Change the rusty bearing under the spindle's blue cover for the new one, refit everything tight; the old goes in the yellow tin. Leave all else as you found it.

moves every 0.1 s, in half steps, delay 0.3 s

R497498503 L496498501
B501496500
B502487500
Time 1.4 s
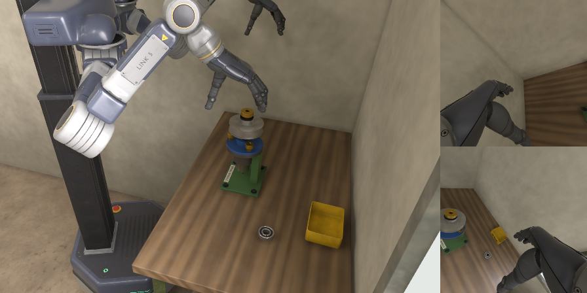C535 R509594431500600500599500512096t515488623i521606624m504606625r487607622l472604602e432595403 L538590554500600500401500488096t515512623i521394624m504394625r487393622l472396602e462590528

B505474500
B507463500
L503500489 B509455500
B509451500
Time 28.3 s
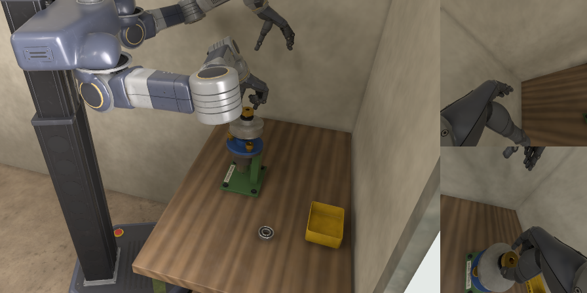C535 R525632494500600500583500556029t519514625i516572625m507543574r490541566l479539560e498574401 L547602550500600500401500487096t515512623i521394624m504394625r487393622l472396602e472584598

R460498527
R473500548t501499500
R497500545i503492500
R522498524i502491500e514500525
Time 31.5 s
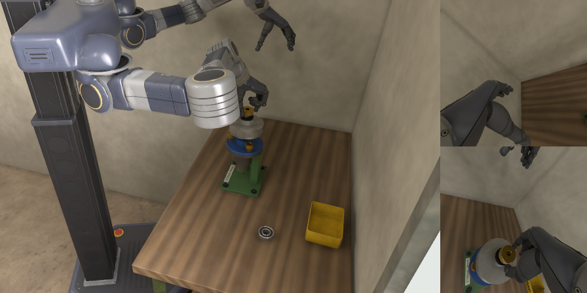C535 R524632492500600500586500550023t515521624i515574625m507543574r490541566l479539560e496573398 L547602549500600500401500487096t515512623i521394624m504394625r487393622l472396602e472585598

R499498498500600500500e526496603
R499498498498594501500e516492596
R497498499497558499500
R497498499499520498500
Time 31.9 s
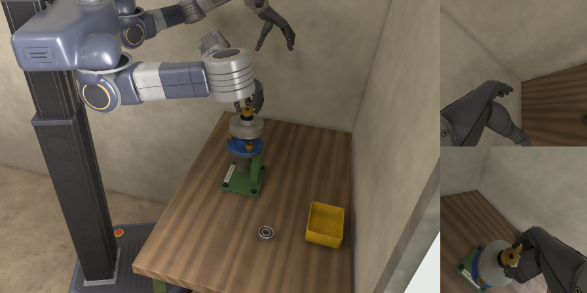C535 R523632493500600501598500480024t515519624i515574625m507543574r490541566l479539560e505570418 L547602550500600500401500487096t515512623i521394624m504394625r487393622l472396602e472584598

R499500496500504500500t501502500
hold
hold
Rt501502500
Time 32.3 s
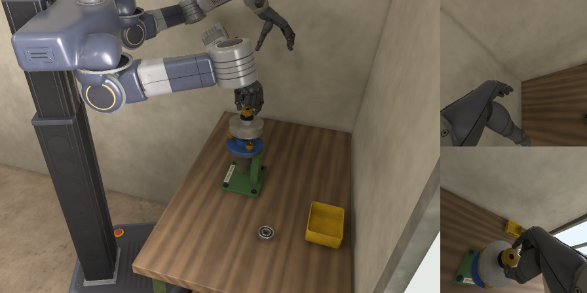C535 R523632493501600500585500447025t514519624i515574625m507543574r490541566l479539560e507569431 L547602550500600500401500487096t515512623i521394624m504394625r487393622l472396602e472585598

Rt501501500i500496500
hold
R499498498500498500500i500496500
R499498498500496500500i500496500
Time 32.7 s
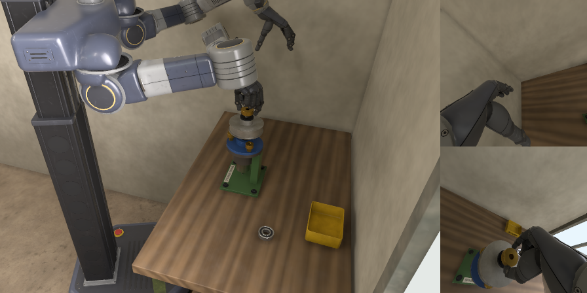C535 R523632493500600500585500447025t515519624i515574625m507543574r490541566l479539560e507570431 L547602550500600500401500487096t515512623i521394624m504394625r487393622l472396602e472585598

Ri500495500
R497500499500496500500t500504500i500498500
R497500499500472500500t501509499i501494499m500500499r500500498l500501499e495490477
R497500499500432500500t501514497i501490497m500500497r500500497l500500497
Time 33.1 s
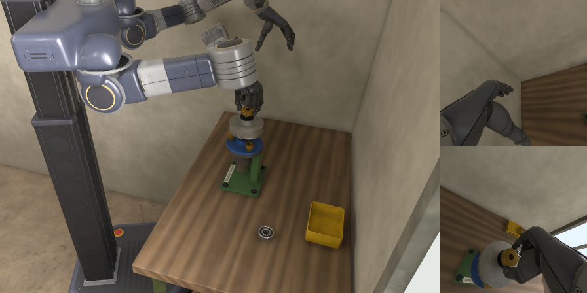C535 R523632493500600500586500449024t515518625i515570625m507543574r490541566l479539560e507570431 L547602550500600500401500487096t515512623i521394624m504394625r487393622l472396602e472585598

R497498497500404500500t500511498l501500497e478496404
R499498496502396499500t499511498i501490497m500500497r500500497l501500497
R499498496502398499500t498511498i502488497m500500497r500500497l501501497e464520392
R497498497500404500500t498513498i502487497m500500497e462520407
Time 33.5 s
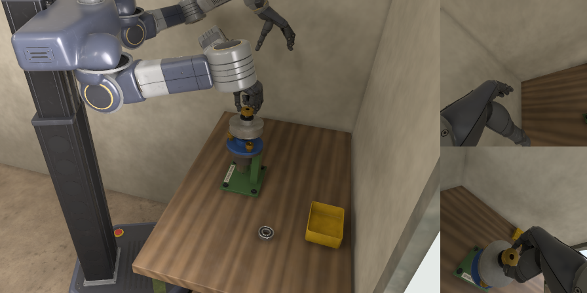C535 R523632493500600499598500481020t516521624i515569625m507543572r490541564l479539558e505568424 L547602550500600500401500487096t515512623i521394624m504394625r487393622l472396602e472584598

R497498497500410500500m500500497r500500497l500500498e464516425
R497498497502418499500t498511498m500500497l500500498
R499498496502424499500t497511497m500500497r500500497l500500498
R499498496503424501500
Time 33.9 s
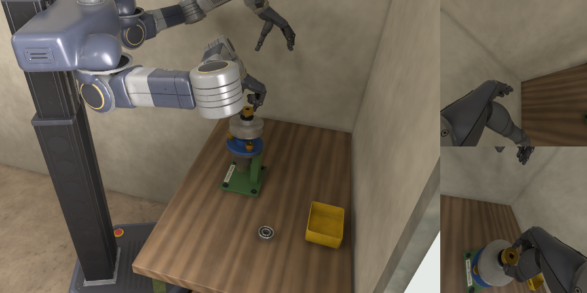C535 R523632493500600499584501554019t517522624i515569625m507543568r490541561l479540555e498571403 L547602550500600500401500487096t515512623i521394624m504394625r487393622l472396602e472585598

R499498496501422502500t497510497m500501497r500501498l500501498
R499498496500422500500e515600514
R499498496500414500500e521606533
R498498494501402502500t498509498i502484496m500501499r499501499l500501499
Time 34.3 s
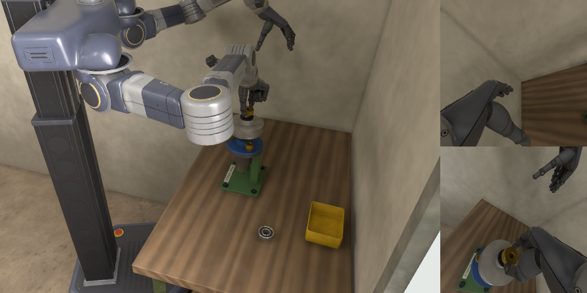C535 R523632494500600500540500592019t516523624i515570625m507543565r490540558l479540552e494579394 L547602550500600500401500487096t515512623i521394624m504394625r487393622l472396602e472585598

R498500494501396502500i502485496
R498498494500394500500e541502584
R498498494500422500500r500501499
R498498494498464501500
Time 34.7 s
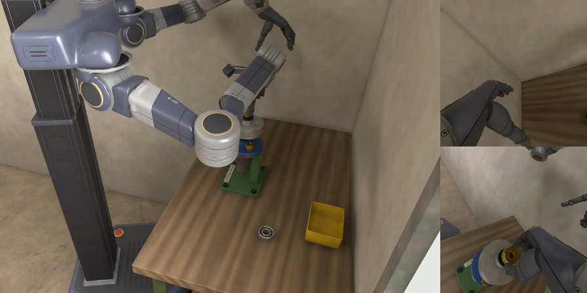C535 R523632494500600500473500596019t515524623i515571626m507545563r490542557l479541551e499597400 L547602550500600500401500487096t515512623i521394624m504394625r487393622l472396602e472584598

R498498494
hold
hold
hold
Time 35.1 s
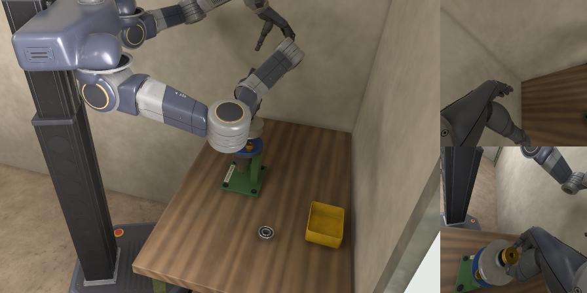C535 R523632494500600500433500574019t514524623i515571625m507545563r490542556l478542550e504598413 L547602550500600500401500487096t515512623i521394624m504394625r487393622l472396602e472584598

R498494494
hold
R498492494
R498490494
R497500497
R499500496
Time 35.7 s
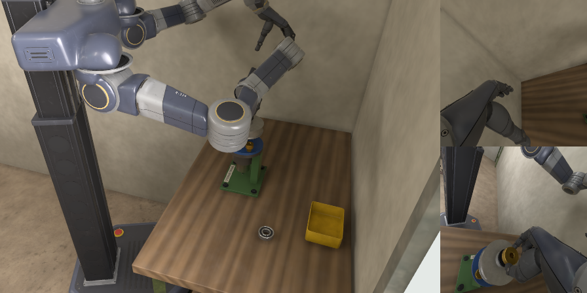C535 R523632494500600500433500574019t514524623i515571625m507545563r490543556l478542550e505597413 L547602550500600500401500487096t515512623i521394624m504394625r487393622l472396602e472584598

Rt501508499i503483496
Ri502485497
hold
Ri502484496
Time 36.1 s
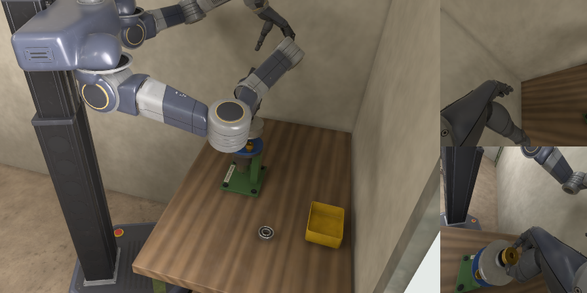C535 R523632494500600500433500574019t514524623i515571625m507545563r490543556l478542550e505597413 L547602550500600500401500487096t515512623i521394624m504394625r487393622l472396602e472584598

Rt500507499i501486497
R499498492500504500500t500502500i500495499
R499498492501514502500t500499500i500501500
R500500494500548500500t501498500i501502500
R499500496500584500500t501496500i501502500e471500434
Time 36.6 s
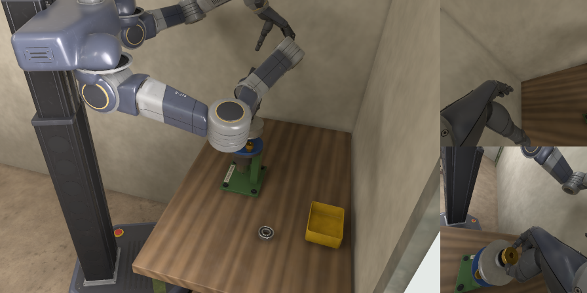C535 R523632494500600500433500574019t514524624i515571626m507545563r490543556l478542550e505597413 L547602550500600500401500487096t515512623i521394624m504394625r487393622l472396602e472584598

R499498496500602500500t500496500i500502500
R499498496500604500500
R496498499502596499500t500498500e472468452
R496498501502588499500
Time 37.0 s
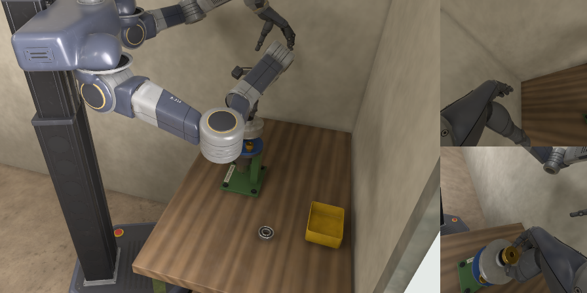C535 R523632493500600500472501596024t514521624i516576626m507545563r490543556l478542550e501598405 L547602550500600500401500487096t515512623i521394624m504394625r487393622l472396602e472584598

R496500501501584502500i500499499
R496500501501584502500m500500501r500500501l500500501
R498498501502586499500t501499500m500499505r500500503l501497503
R498498501500590500500m500498507r500499504l500499504
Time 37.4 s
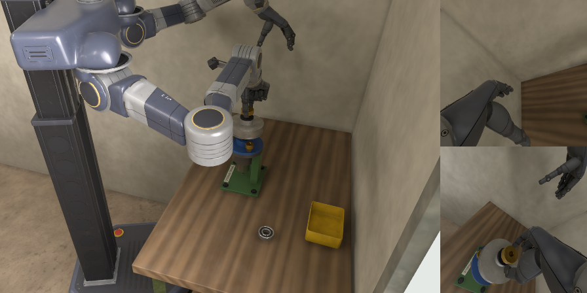C535 R523632493500600499542500591027t514519624i515577626m507545563r490543556l478542550e495591394 L547602550500600500401500487096t515512623i521394624m504394625r487393622l472396602e472584598

R498498501500592500500m500498508r500498507l501498504
R498500501500598500500m500500506l500499505
R500500500500604500500t500499500m500500504r500501503l500499504e539480605
R500500500498606501500r500500502l500500503e530466614
